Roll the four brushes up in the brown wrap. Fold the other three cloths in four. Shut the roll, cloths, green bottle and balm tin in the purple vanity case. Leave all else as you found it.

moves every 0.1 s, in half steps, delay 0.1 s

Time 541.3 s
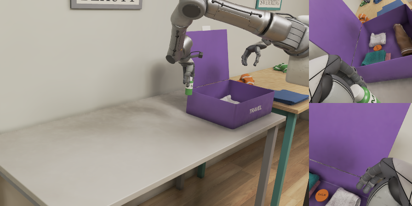C519 R649603768480592465430512570051t513518634i525585635m506586635r489587631e760524749 L553617676506600498471500404028t515472634i525427635m507428635r489432631e535515584

R505478518498502508500i500501500 L551500536
R503480516498500506500 L545498529500502500500
R503484511499500504500 L537498522500502500500
R502488507499500504500 L528500518500502500500
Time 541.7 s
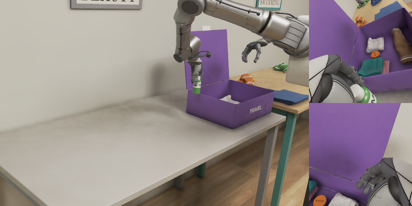C519 R650599772476590463430510571054t513516634i525586635m506586635r489587632e761523747 L562617683506600498469500405028t515472634i525427635m507428635r489432631e536513594

L514500509
hold
R499498497
hold
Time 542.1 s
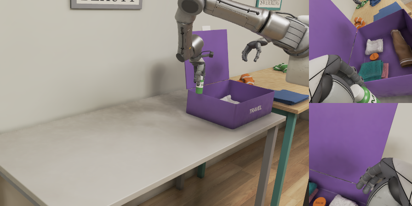C519 R650599773475590463430510571054t513516634i525586635m506586635r489587632e761523747 L564617685506600498469500405028t515472634i525427635m507428635r489432631e537513596

hold
R501498496
hold
R500498494 L499498496
L497498495
hold
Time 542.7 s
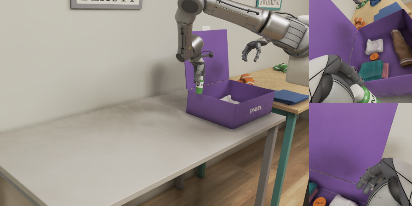C519 R650599772475590463430510571054t513516634i525586635m506586635r489587632e761523747 L564617684506600498469500405028t515472634i525427635m507428635r489432631e537513596

hold
hold
L511498506
L521498513
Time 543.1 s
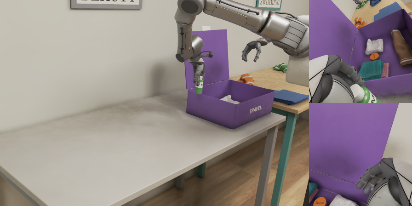C519 R649599772475590463430510571054t513516634i525586635m506586635r489587632e761523747 L564617685506600498469500405028t515472634i525427635m507428635r489432631e537513597

L529498520
L534498524
L539498529
L544498533
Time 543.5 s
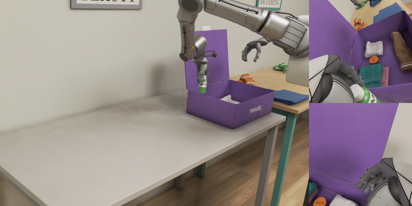C519 R649599772475590463430510571054t513516634i525586635m506586635r489587632e761523747 L571617690506600498469500405028t515472634i525427635m507428635r489432631e539512605

L549498537
L551498538
L552496540
L554496541
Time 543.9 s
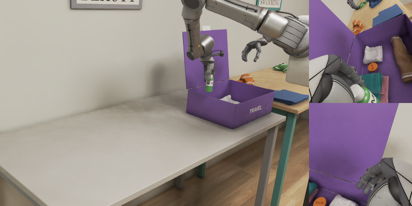C519 R650599772475590463430510571054t513516634i525586635m506586635r489587632e761523747 L583617700506600497469499405028t515472634i525427635m507428635r489432631e543510617

L553498543
L553498543
L553498543
L552496542
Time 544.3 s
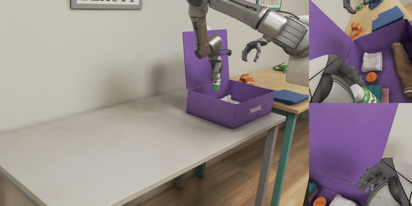C519 R650599772475590463430510571054t513516634i525586635m506586635r489587632e761523747 L593618709506600497469499405028t515472634i525427635m507428635r489432631e550508630

L548496541
L546498540
L550504541
L550508546
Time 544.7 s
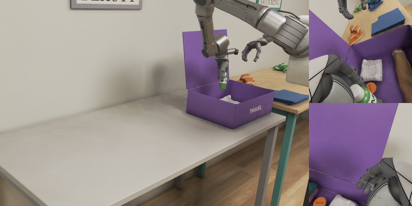C519 R650599772475590463430510571054t513516634i525586635m506586635r489587632e761523747 L603618718506600497469499405028t515472634i525427635m507428635r489432631e557508642

L550512546
L550516546
L548522541
L541526534
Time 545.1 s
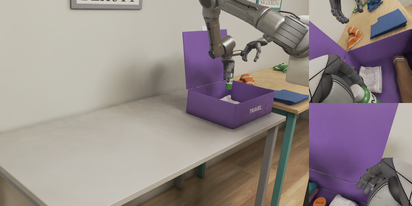C519 R650599772475590463430510571054t513516634i525586635m506586635r489587632e761523747 L614622728506600497468499405028t515472634i525427635m507428635r489432631e566512653

L531530527
L524534518
L517546512e513548525
L512556508e510556522
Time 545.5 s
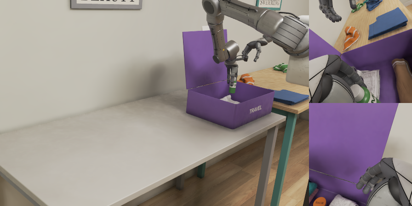C519 R650599772475590463430510571054t513516634i525586635m506586635r489587632e761523747 L620630733506600497469499405028t515472634i525427635m507428635r489432631e571519659

L509564505e505568518
L507568504e502572513
L504570501e503576511
L503570497e502574507
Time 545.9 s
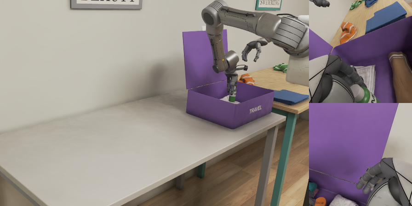C519 R650599772475590463430510571054t513516634i525586635m506586635r489587632e761523747 L621645735506600497468499405028t515472634i525427635m507428635r489432631e572533662

L501560496502500501500
L501550496
L499530497
L499516497
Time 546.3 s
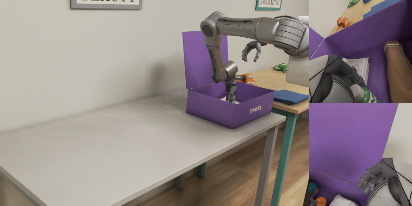C519 R649599772475590463430510571054t513516634i525586635m506586635r489587632e761523747 L621656735506600498468500405028t515472634i525427635m507428635r489432631e571545662

L501506498
L501504498
hold
L499500496
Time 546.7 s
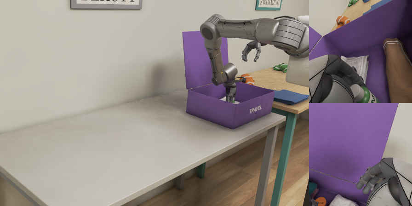C519 R650599772475590463430510571054t513516634i525586635m506586635r489587632e761523747 L621658735506600498468500405028t515472634i525427635m507428635r489432631e571546662

hold
hold
L501498498
hold
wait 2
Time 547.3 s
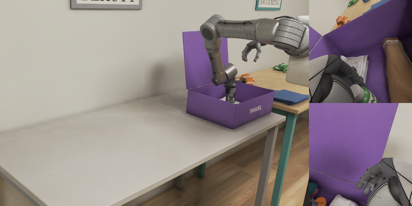C519 R650599772475590463430510571054t513516634i525586635m506586635r489587632e761523747 L621658735506600498468500405028t515472634i525427635m507428635r489432631e571547662

L501498496
L501500496
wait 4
L501500498
hold
L501500498
hold
hold
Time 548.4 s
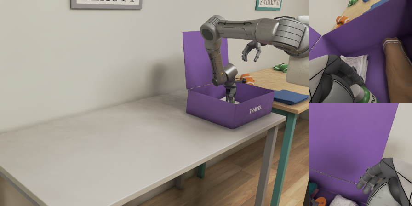C519 R650599772475590463430510571054t513516634i525586635m506586635r489587632e761523747 L621658735506600498468500405029t515473634i525427636m507428635r489432631e572547662

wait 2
Lt501492499i499506499m500501500
Lt500501500i500501500m500501500
Li500499500m500499500r500499500
Lm500499500
Lt500500499i500499500m500498500r500498500
Li500499500m500498500r500498500
Lt500502500i500497500m500497500r500496500
Lt499505500i500495500m500496500r500493500
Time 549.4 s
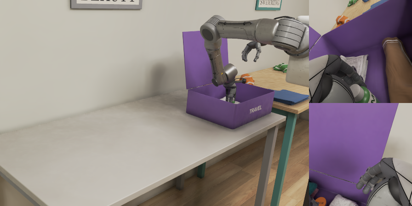C519 R650599772475590463430510571054t513516634i525586635m506586635r489587632e761523747 L621659735506600498468500405034t514475634i525424635m507425635r489429631e572547662

Lt499504500i500496500r500491500
Lt500502500i500499500m500498500
Lt500502500i500498500m500497500r500495500
Lt500503500i500497500m500496500r500496500
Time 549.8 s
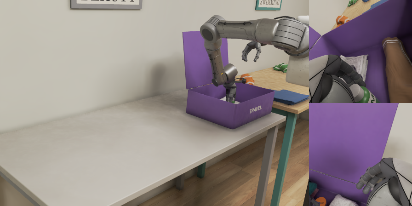C519 R650599772475590463430510571054t513516634i525586635m506586635r489587632e761523747 L621659735506600498468500405041t514478634i525421636m507422635r489420631e572547662

hold
hold
Lt500502500i500498500m499497500r500497500
Lt500503500i500497500
hold
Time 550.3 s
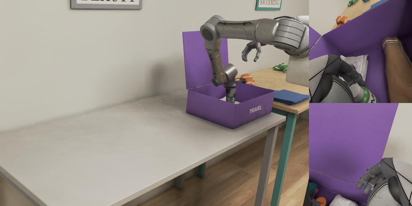C519 R650599772475590463430510571054t513516634i525586635m506586635r489587632e761523747 L621659735506600498468500405049t513481634i525417636m506416635r489416631e572547662

Lm500499500
Lt500503500i500498500m500497500r500497500
hold
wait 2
Lt500501500i499498500m500499500r500499500
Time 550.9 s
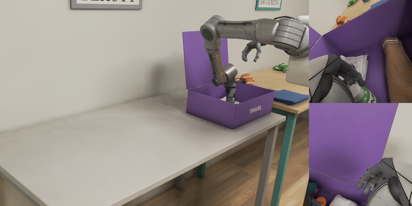C519 R650599772475590463430510571054t513516634i525586635m506586635r489587632e761523747 L621659735506600498468500405058t513486634i524412636m506412635r489412631e572547662

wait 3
L501482496
L501464496
L501448498
L499442497
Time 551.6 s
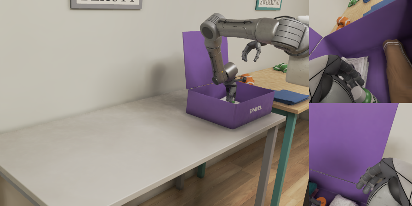C519 R649599772475590463430510571054t513516634i525586635m506586635r489587632e761523747 L622654735505600498468500405058t513486634i524412636m506412635r489411631e571541663

L499440497
L499440496
L495442490
L487444483
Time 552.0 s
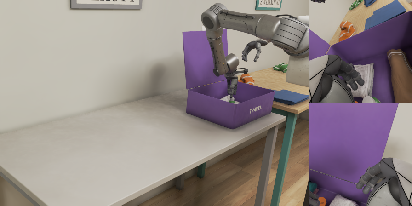C519 R650599772475590463430510571054t513516634i525586635m506586635r489587632e761523747 L621642735505600498468500405058t513486634i524412636m506412635r489411631e571529661

L478446472
L469446465
L467450460
L467454460
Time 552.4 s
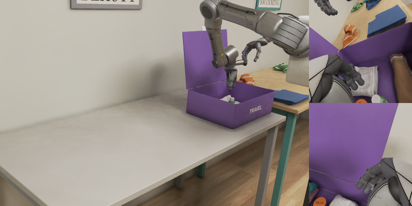C519 R649599772475589463430510571054t513516634i525586635m506586635r489587632e761523747 L616630729505600499469500405058t513486634i524412636m506412635r489411631e565519655

L471464465
L478474472
L487484483
hold
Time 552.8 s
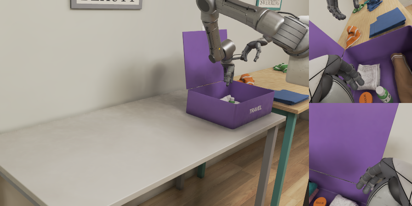C519 R649599772475590463430510571054t513516634i525586635m506586635r489587632e761523747 L610624723505600499468500405058t513486634i524412636m506412635r489411631e561513649

L501498496
hold
R499494496t500501500r500499500 L499498496
R496478494i500499500m500499500 L494496492
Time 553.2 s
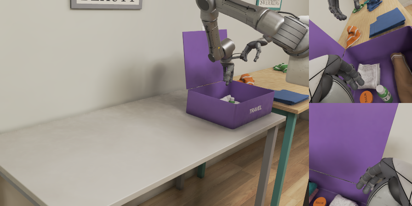C519 R650599772475590463430510571054t513516634i525586635m506586635r489587632e761523747 L611624723505600498468500405058t513486634i524412636m506412635r489411631e561513649

R487460494497500501500r500499500 L490494486
R481446494497502503500t500504500i500498500 L485494481
R475434494496502505500t500501500i500499500m500499500r500499500e489482503 L483492475e488496486
R470426495494500506500t500503500i500498500 L478490472e482494477
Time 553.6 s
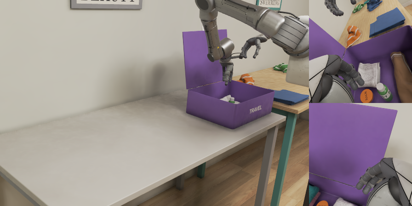C519 R647590772473588462430510571051t513518634i525585635m506585635r489586632e760520747 L608623720506600498468500405058t513486634i524412636m506412635r489411631e559512645

R466420493494500506500t500499500i500499500m500499500r500498500 L474490469e480494472
R462420494494502506500m500499500r500499500 L471490465e477496467
R458418493493502508500t500499500m500499500r500499500 L468488462e478492465
R456420494491500508500t500501500m500499500 L467490460
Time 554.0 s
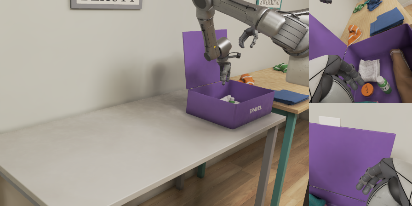C519 R639574771469585458430510571050t513518634i525584635m506584635r489584632e757517748 L602621714506600498468500405058t513486634i524412636m506412635r489411631e554510638

R455426496491500508500t500501500 L467490460
R453434495493500508500 L467490460
R453440495493502508500 L465490459
R449448496491502510500 L462492456
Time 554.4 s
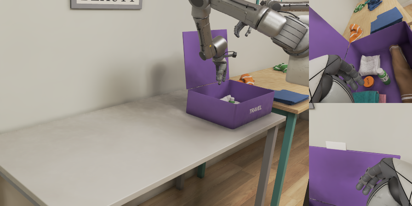C519 R629559771464581453430510571049t513518634i525584635m506583635r489584632e751516751 L595619706506600498468500405058t513486634i524412636m506412635r489411631e549509629

R441454500490502511500 L459492451500498500500
R434458502490502511500 L453492443
R428460502490502511500 L448492439500496500500
R428464502490502511500 L448492439498496499500
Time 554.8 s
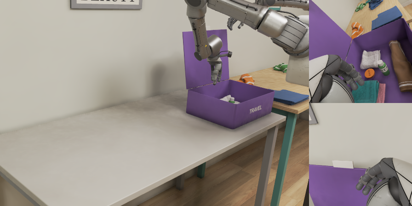C519 R616549771458574447430510571049t513518634i525584635m506583635r489584632e740516756 L586617696505600499470501405058t513486634i524412636m506412635r489411631e543508615

R432468503490502511500e438500518 L453492443498496499500
R444474503492502510500e445498514 L460494453500496500500
R460480502493502508500e456504511 L470496463
R479490500e474510508 L486496479
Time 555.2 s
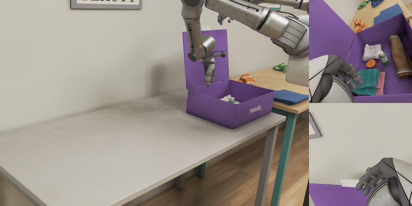C519 R602543772452567443430510570049t513518634i525584635m506583635r489584632e730516759 L576616685506600499473501404058t513486634i524412636m506412635r489411631e539508602

Re486504504 L496498492
hold
hold
hold
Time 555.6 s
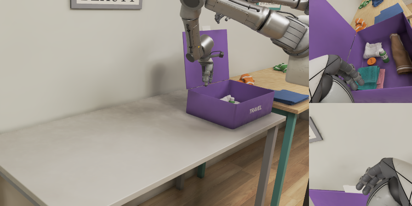C519 R600542773451565442430510571049t513518634i525584635m506583635r489584632e729517759 L575616684506600499473500404058t513486634i524412636m506412635r489411631e539508601

hold
R489498503i500499500r500499500 L492498487500498500500
R476498509 L484496478500496500500
R465496512 L475494467500496500500
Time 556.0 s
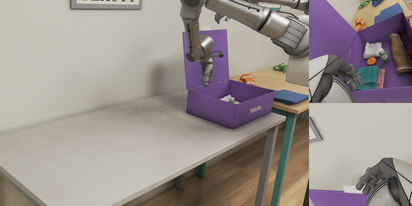C519 R599543774451565442430510571049t513518634i525583635m506583635r489584632e726517760 L574616682506600499474500404058t513486634i524412636m506412635r489411631e539508598

R460496512t500501500m500499500 L469494458500496500500
R458496514 L463494452500494500500
R458496514i500499500r500499500 L460494449500494500500
R458496512t500504500i500498500 L458494447500494500500
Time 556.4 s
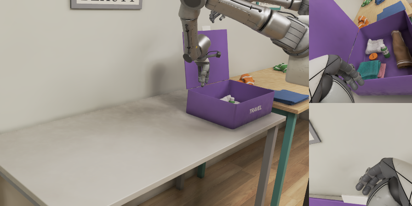C519 R590542777451565442430510571048t513519634i525583635m506582635r489583632e717519761 L567615674506600499477500403058t513486634i524412636m506412635r489411631e538508586

R461496510t500501500i500499500m500499500 L457494444500492500500
R469496505t500504500i500498500 L459494445500494500500
R478498497t500499500i500499500m500499500r500499500 L462492443498494499500t500502500i500499500m500499500r500498500
R486508491t500499500m500499500 L460492443498494499500
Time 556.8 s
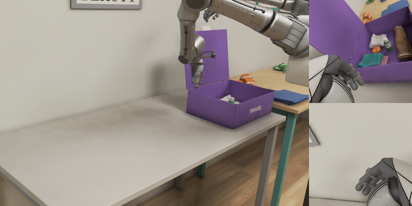C519 R582542780451566442430510571043t514522634i525581635m506582635r489583632e709520762 L557614663506600500482501402058t513486634i524412636m506412635r489411631e539508571

R491520489t500501500i500499500r500498500 L460490441500492500500m500499500
R494534485t500503500r500498500 L460492436500492500500t499503500i500497500m500496500r500497500e513516427
R493542483t501508499i500496500m500499500r500497500 L458490434500494500500t500501500i500498500m500498500r500499500e517522423
R494548485t500502500i500498500m500497500 L458492434497494501500t499504500i500495500m500496500r500496500e518526426
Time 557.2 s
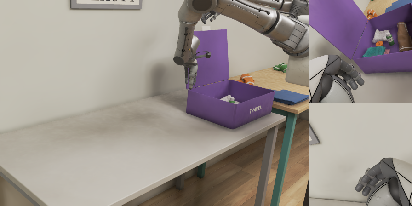C519 R580547777451566442430510571041t514523634i525580635m506581635r489580632e708522762 L549612650506600500487501401063t512489634i524410636m506409635r489408631e542511555

R495544488t500503500m500499500r500496500 L466492443498494499500t500501500i500499500m500499500r500499500e518522439
R499530491t500508498i500495499m500497499 L474494458t499504500i500496500m500496500r500496500e514516458
R501516496t500501500i500497500m500498500r500497500 L486496472500498500500t500501500i500499500m500499500r500499500e508512475
Rt500500501i500497500m500496500r500497500 L491498482499498502500t499504500i500496500m500496500r500496500e504508487
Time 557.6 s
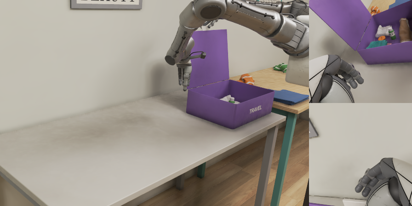C519 R578555775451566443430510571031t515530633i525575635m506578634r489576632e708524763 L541611640507600500490501400070t512492634i524406636m506406635r489405631e546514543

R504502499t500499501i500497501m500497501r500496500 L494498485t500501500i500499500m500499500r500499500e503508490
Rt500502500i500496500m500496500r500496500 L495498488500498500500t499504500i500496500m500496500r500496500e502508494
Rt501504500i500495500m500496500r500496500 L497498489t500501500i500499500m500499500r500499500e501510492
Rt501504500i500496500m500495500r500496500 L497498491500498500500t499504500i500496500m500496500r500496500
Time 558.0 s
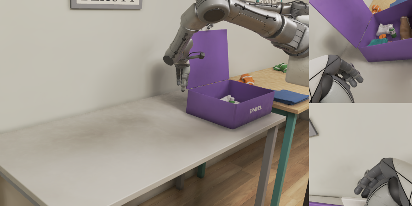C519 R579556775451566442430510571027t515529634i525571635m506574635r489572632e708525763 L540611637506600500492500400076t511495634i525403636m506403635r489402632e547516540

Rt501504500i500496500m500496500r500496500 L499498491t500501500i500499500m500499500r500499500
Rt501504500i500497500m500496500r500497500 L500498494t499504500i500496500m500496500r500496500
Rt501504500i500497500m500495500r500497500 L499498496t500502500i500499500m500499500r500499500
Rt500501500i500499500m501500500 Lt500503500i500498500m500497500r500498500
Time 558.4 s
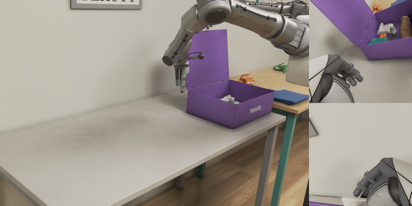C519 R579556775451566442430510571017t516534634i525566635m506568635r489567632e708525763 L539611635506600500492500400082t511498634i525400636m506400635r489399632e547516539

Rt500506499i500495499m500499500 L501498496r500499500
Rt500501500i500499500m500499500
Rt500503499i500498499
Rt500508497i499495498m500497499
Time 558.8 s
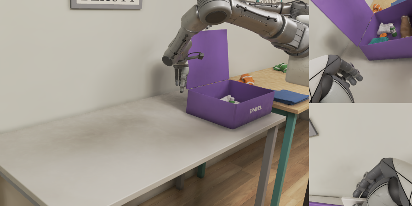C519 R578556775451566442430510571011t517538634i525563635m506566635r489566632e708525763 L538611635506600500492500400085t510500634i525399636m506398635r489398632e548516538

Rt500498500i500501500m500499500
Rt499496501
Rt499498501i500501501r500497500
R504498501t500506498i500497499m500499499r500499500 L504498501
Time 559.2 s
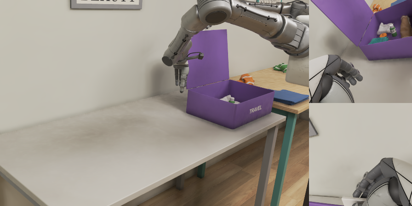C519 R578556775451566442430510571011t516537634i525564635m506565635r489566632e708525763 L538611635506600500492500400085t510500634i525399636m506398635r489398632e548516538

Rt501511497i499494498m500497499 L506498502
Rt500498501i500502500m500500501r500501500
R504498499t499495502i500503501m500501501
Rt499494502i501504502
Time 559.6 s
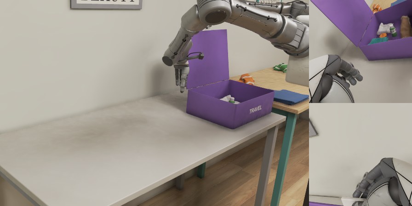C519 R579556775451566442430510571008t517540633i524563635m506564635r489565632e708525763 L539611635506600500492500400085t510500634i525399636m506398635r489398632e548516539

Rt500497501i500501501
R509498492502500501500t500499500
R521496480505500504500t500501499
R535492469506500506500e539488498
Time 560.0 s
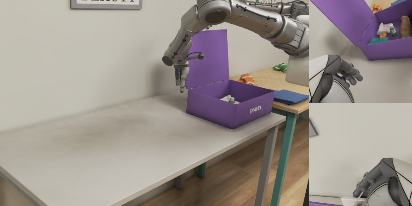C519 R579556775451566443430509571013t516536635i525565636m506565635r489565632e711524763 L539611635506600500492500400085t510500634i525399636m506398635r489398632e548516539

R544490462508500509500t500501500i500499499e550486495
R548492457510500509500
R549496453510500509500i500498499
R547498452507500511500
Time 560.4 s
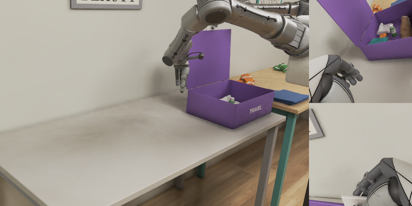C519 R588555767447567448430500572012t516537634i525565635m506565635r489565632e723522761 L539611635506600500492500400085t510500634i525399636m506398635r489398632e548516539

R547502452507498511500
R547504452510498509500
R547506452510498509500
R547508452507498511500i500501500
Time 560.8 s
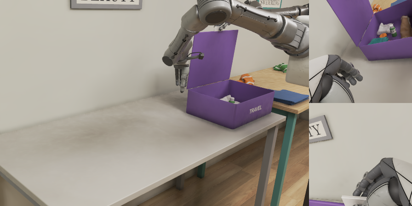C519 R598555756441566453431489571012t516537634i525564635m506565635r489565632e735526759 L539611635506600500492500400085t510500634i525399636m506398635r489398632e548516539

R546512454507498511500
R546514456510498509500t500499500r500501500
R546516456510498509500
R544518455508500509500m500501500
